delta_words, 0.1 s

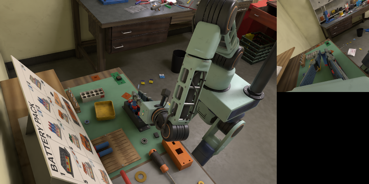R 66 632 679, -37 32 87, 93 15 34, 17. Base. Camera 795, 7 67 74, 99 -11 0

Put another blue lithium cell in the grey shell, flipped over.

R right 9 up 5 away 24 tipaway 11 ccw 8 tipright 3 close 8 B500500500
